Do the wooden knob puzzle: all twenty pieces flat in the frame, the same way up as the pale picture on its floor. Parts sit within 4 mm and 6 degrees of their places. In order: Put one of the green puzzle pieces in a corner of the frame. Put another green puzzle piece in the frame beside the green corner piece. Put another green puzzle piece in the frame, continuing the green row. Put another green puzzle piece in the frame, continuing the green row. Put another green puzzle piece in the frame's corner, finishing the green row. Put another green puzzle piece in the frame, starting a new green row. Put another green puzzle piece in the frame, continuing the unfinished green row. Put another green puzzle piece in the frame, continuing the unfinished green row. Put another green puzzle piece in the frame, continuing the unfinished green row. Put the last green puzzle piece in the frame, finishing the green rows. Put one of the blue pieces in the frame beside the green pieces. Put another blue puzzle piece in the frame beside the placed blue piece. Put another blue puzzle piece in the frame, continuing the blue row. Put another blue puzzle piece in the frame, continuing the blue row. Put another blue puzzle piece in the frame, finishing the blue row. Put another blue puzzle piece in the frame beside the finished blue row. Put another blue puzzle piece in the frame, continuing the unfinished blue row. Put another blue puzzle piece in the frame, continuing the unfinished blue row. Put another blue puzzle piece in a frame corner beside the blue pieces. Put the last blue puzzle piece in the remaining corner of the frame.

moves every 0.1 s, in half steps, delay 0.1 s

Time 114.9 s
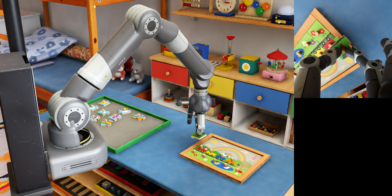C523 R560688595500600500498500600006t500485675i530595676m500514677r470595676e499558545

R590502400500500500500
R590502402
R587502405500498500500
R584504410
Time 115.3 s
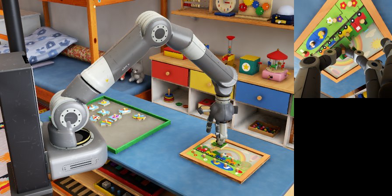C523 R579688573500600500498500600006t500485675i530595676m500514677r470595676e508562534

R574508421
R563512432499500498500
R548518446
R537524461
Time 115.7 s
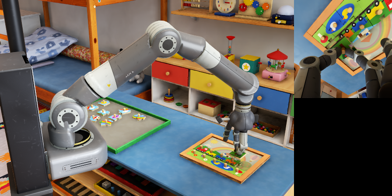C523 R593689558499600500497500600006t500485675i530595676m500514677r470595676e515569526

R523524476
R512520489
R505512495
hold
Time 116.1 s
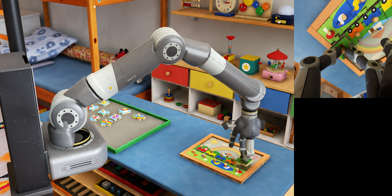C523 R598694552500600500497500600006t500485675i530595676m500514677r470595676e519574523

hold
hold
R502510499
R502520499
R500522500
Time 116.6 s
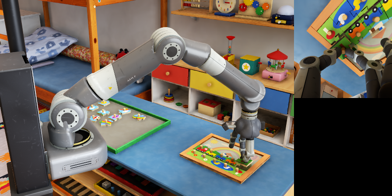C523 R598695552500600500497500600006t500485675i530595676m500514677r470595676e519574523

R499518498502498499500
R501516498
R503516497500500500500
R502516499
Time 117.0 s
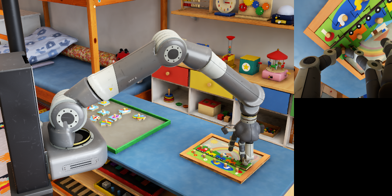C523 R598699552500600500496500600006t500485675i530595676m500514677r470595676e520576523

R499514498
hold
hold
R502502499
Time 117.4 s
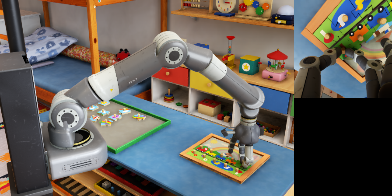C523 R598701552500600500497500600006t500485675i530595676m500514678r470595676e521577523

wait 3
R501504498t500505498m500491497
Rt500501500m500499500
Rt500498500m500501500
R501502498t500497500m500502500
Rt500496500m500503500
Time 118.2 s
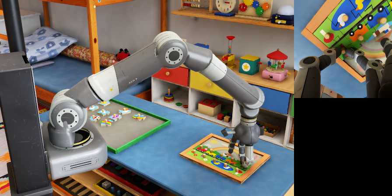C523 R598701552500600500497500600009t500483676i530595676m500516678r470595676e521577523

R502498499t500491500i500509496m500508500r500508496
R500490500i500517491r500516491
R497478503t500494500i500517490r500517490
R486462510i500516489r500516490
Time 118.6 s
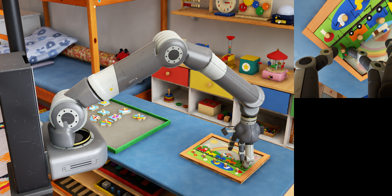C523 R598699552500600500497500600024t500476676i530607670m500523678r470606670e521576523

R471450524i500514490r500512491
R444456546t500499500i500511492r500510492
R420474566r500507494
R406490576i500502498
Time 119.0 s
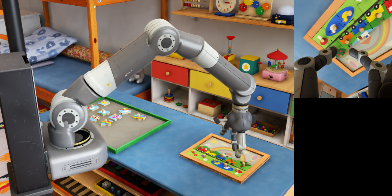C523 R588689560501600500497500600027t500474676i530623659m500524678r470621659e514567525

R401498582501498502500
R399502582i500501499
R397502583
R399502582
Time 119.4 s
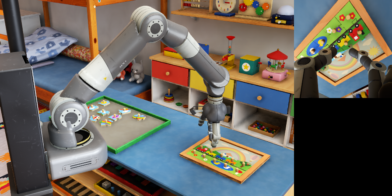C523 R567688578501600500496500600027t500473676i530624657m500524678r470624657e504558533

R399502582
R399502580
R397502581
R397500583501498502500
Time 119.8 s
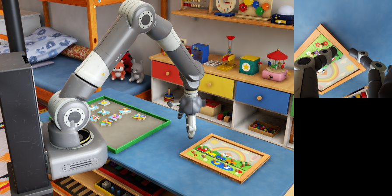C523 R544688597501600500496500600027t500473676i530624657m500524678r470624657e495553542

R397502583
R400502584
R399500582e448506563
R397500583
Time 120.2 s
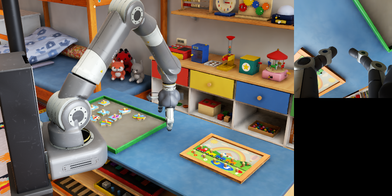C523 R522688616500600500495500600027t500473676i530624657m500524678r470624657e485551552

R397500583500498500500
R401502580
R399502582
R397502583
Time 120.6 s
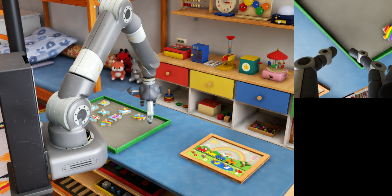C523 R500688635500600500495500600027t500473676i530624657m500524678r470624657e475552563

R397502583
R397500581
R399500580
R399500582502498501500
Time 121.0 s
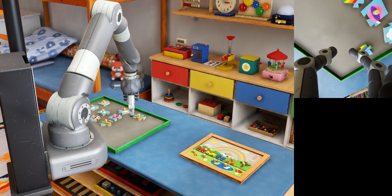C523 R477688654500600499495501600027t500473676i530624657m500524678r470624657e466556574

R399502582
R401502580
R404502575
R416506565
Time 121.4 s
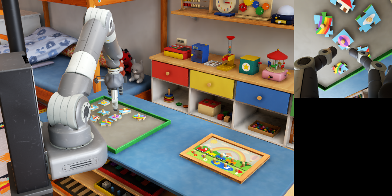C523 R455688673500600499494500600027t500473676i530624657m500524678r470624657e456565585

R431510553502498499500
R448518540
R464526528
R479528516
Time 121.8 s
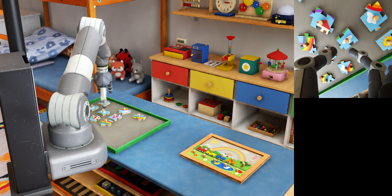C523 R441691685500600499493501600027t500473676i530624657m500524678r470624657e447575593

R493522506
hold
R501504496
hold
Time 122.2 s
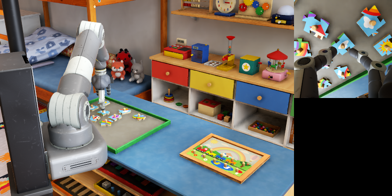C523 R439695686500600500493500600027t500473676i530624657m500524678r470624657e446579596

hold
R499508498t500504500m500496500
R499518498t500505500m500495500
R499524496m500495500
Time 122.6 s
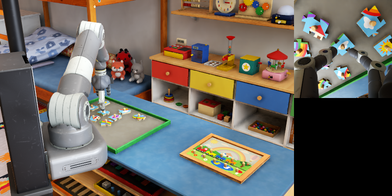C523 R439696687500600500493500600024t500475676i530624657m500523678r470624657e446579596

R501524498t500505500m500495500
R501518498t500505500m500495500
R501512496t500505500m500495500
R501506496t500505500m500495500
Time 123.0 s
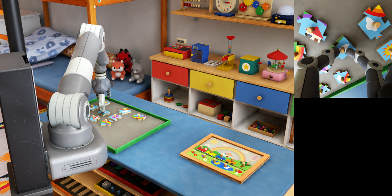C523 R439700687500600500493500600012t500481676i530624657m500516678r470624657e446582597

Rt500505500m500495500
Rt500501499m500496498
Rt500505497i500496504m500490495r500496504
Rt500509495i500493506m500484492r500493506
R501500498t500511495i500493506m500483492r500493506
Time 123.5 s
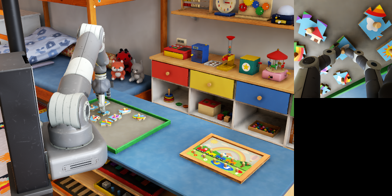C523 R439701686500600500493500600007t500483676i530624658m500514678r470624658e446582597

R501494498i500492506m500484493r500492506
R501486498t500510496i500492506r500492506
R501476496i500492506r500492505
R501468496i500492505r500492505
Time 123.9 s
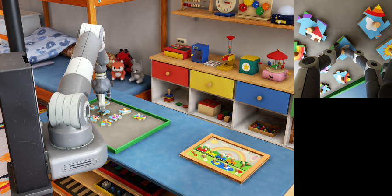C523 R439700687500600500493500600006t500484675i530615665m500513677r470615665e446581597

R501468498i500493505r500492505
R501474498i500495503r500492505
R501488496i500496502r500492505
Ri500499500r500493503
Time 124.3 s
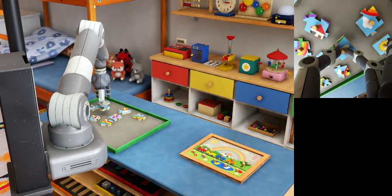C523 R439693687500600500493500600006t500484675i530607671m500513677r470605671e445578595

Ri500498501r500496502
Ri500496502r500497501
R501500496r500497501
R506494492
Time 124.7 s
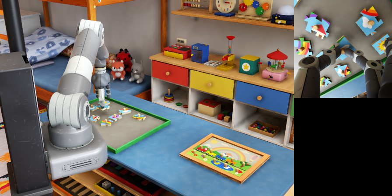C523 R439692686500600500493500600006t500484675i530601674m500513677r470597676e445578595

R517488487i500497501
R537484474
R556486461i500497501
R578488449500502500500i500497501
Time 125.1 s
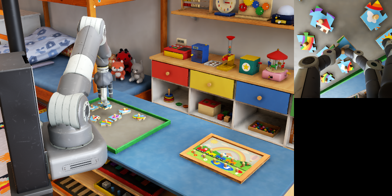C523 R444690683500600500493500600006t500484675i530597675m500513677r470594676e448574593

R591494437
R604498430
R611500426
R614500423
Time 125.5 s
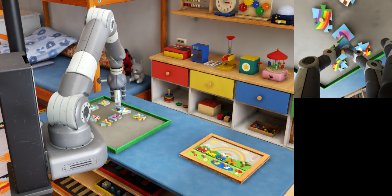C523 R465688669500600501494499600006t500484675i530595676m500513677r470594676e457565584

R614502423498502501500
R614502423
R612500423
R612500423
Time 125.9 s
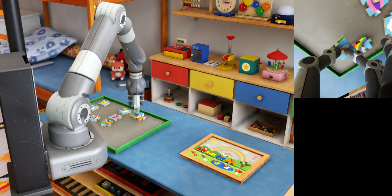C523 R486688654500600500495500600006t500484675i530595676m500513677r470594676e469558574

R612502423
R614502423
R612502423498502501500
R612502423
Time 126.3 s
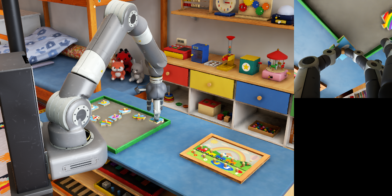C523 R514688635500600500495500600006t500484675i530595676m500513677r470594676e480556564

R613502425
R615502425
R614502423
R611502426
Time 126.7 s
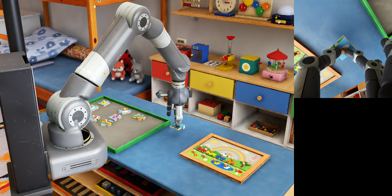C523 R538688618500600500495500600006t500484675i530595676m500513677r470594676e491557556

R606502429502502499500
R593506437
R579510444499502498500
R561518457
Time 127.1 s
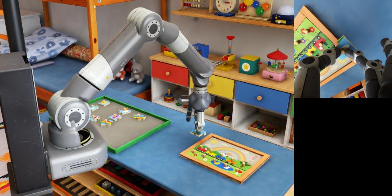C523 R560689603500600500496500600006t500484675i530595676m500513677r470594676e501561548

R548524469
R528524480
R514520490
R503512495
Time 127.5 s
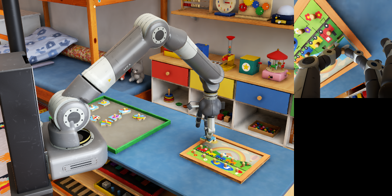C523 R568693597500600500496500600006t500484675i530595676m500513677r470594676e506566545

R501506498
hold
hold
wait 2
R501510498
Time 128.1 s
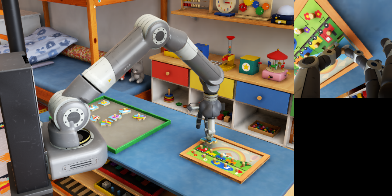C523 R569694597500600500496500600006t500484675i530595676m500513677r470594676e507566545

R501518498
R499522498
R499518498
R499516498
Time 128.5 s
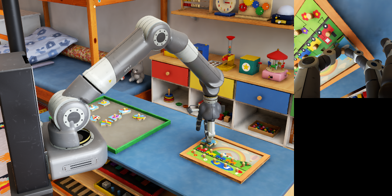C523 R569697597500600500496500600006t500484675i530595676m500513677r470594676e508568546

R501516498
R502514499
R502512499
hold
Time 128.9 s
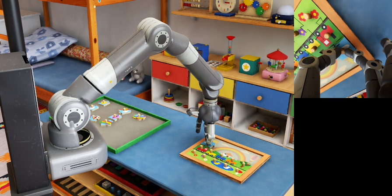C523 R569700597500600500496500600006t500484675i530595676m500513677r470594676e509570546

hold
hold
R499504498t500508497m500488495
R499504498501500502500t500503499m500496499
Rt500499500m500501500
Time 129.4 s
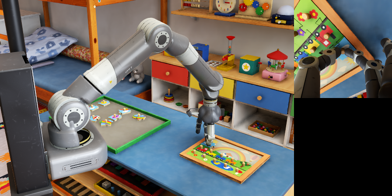C523 R568701597500600500496500600006t500484675i530595676m500513677r470594676e509570547

R501500498t500498500m500502500
Rt500496500m500503500
R502498499t500496500m500504500
R500490500t500492500i500514493m500508500r500514493
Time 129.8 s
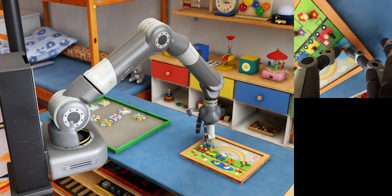C523 R568701597500600500496500600012t500481675i530595676m500516678r470594676e509570546

R496478501i500520489r500520489
R483460506500502500500i500522486m500505500r500520488
R464450513500506500500i500515489r500516489
R433456528500512500500i500510492r500511491
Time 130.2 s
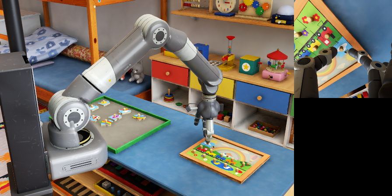C523 R566694598500600500498500600026t500474675i530616664m500524678r470615665e507567546

R405472541500518500500i500506495r500507494
R389488550500520500500t500500501i500504497
R384498553499520502500
R382502554499520502500r500501499
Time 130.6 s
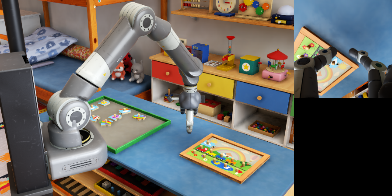C523 R545688608501600500511500599027t500473676i530625657m500524678r470624658e495556549

R382502554500520500500
R377502553500522500500
R379500552501522502500
R381502552501520502500
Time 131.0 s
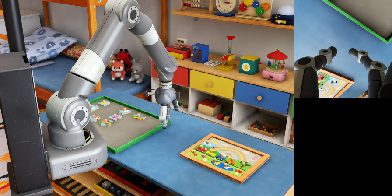C523 R518688621501600500528500596027t500473676i530625657m500524678r470624657e482551557

R382500554501520502500
R377502553501520502500e430506549
R380502554500520500500
R380500554500520500500
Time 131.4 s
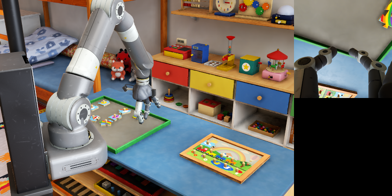C523 R492688633500600500542500591027t500473676i530625657m500524678r470625657e468550564

R382500554500520500500
R385502551501520502500
R390502547502520501500
R401504542502518499500
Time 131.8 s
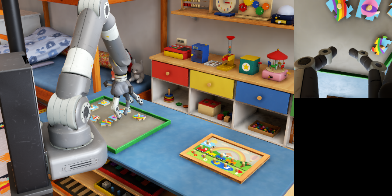C523 R466688646500600500556500583027t500473676i530625657m500524678r470625657e454551571

R416510536500514500500
R437520527501510502500
R458528519502508501500
R476526510
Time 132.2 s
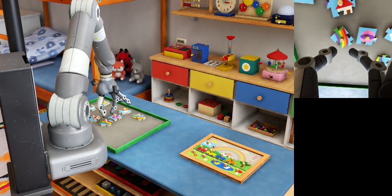C523 R449691654500600500565500576027t500473676i530625657m500524678r470625657e445554577

R490520503
R499512498
R501504498
hold
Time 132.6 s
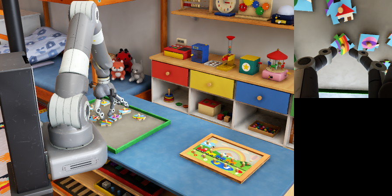C523 R447695655500600500565500576027t500473676i530625657m500524678r470625657e443557580

hold
R501510498t500505500m500496500
R501520498500502500500t500506500m500495500
R499524498t500506500
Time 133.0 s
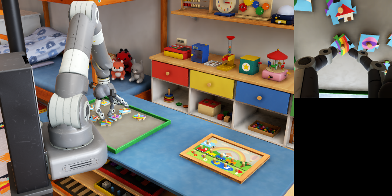C523 R447696655500600500566500576023t500476676i530625657m500522678r470625657e443557580

R500522500t500506500m500495500
R501518498t500506500m500495500
R501514498t500506500m500495500
Rt500506500m500495500
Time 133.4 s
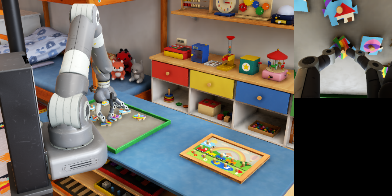C523 R447700655500600500566500575011t500483676i530625657m500516678r470625657e443560583

Rt500501500m500499500
Rt500504498i500499501m500492497r500498502
Rt500509496i500495504m500486494r500493506
Rt500512495i500491508m500482492r500493506
Rt500511495r500492506
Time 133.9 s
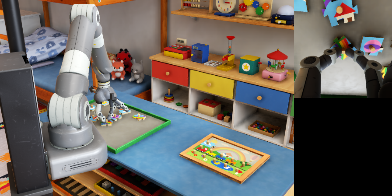C523 R447701655500600500566500575007t500485676i530623659m500515678r470622659e444560583

R501494498t500512495i500492506m500482492r500492506
R501486498i500492506r500492506
R501476498i500492505r500492505
R501470498i500493505r500492505
